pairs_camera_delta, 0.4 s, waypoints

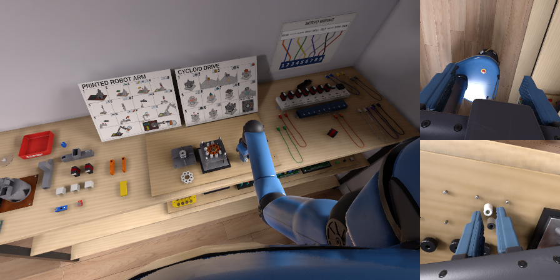R 167 81 979, 0 55 84, -82 48 -31, 21. L -548 525 548, -1 55 84, -18 -82 54, 94. Base. Head -15 57. Camera 1758, 0 -55 -84

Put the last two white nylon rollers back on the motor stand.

R: position x=+0 y=-2 z=-2 grip=-21 | L: position x=+0 y=+0 z=+0 | base forward=+0 left=+0 turn_left=+0.0
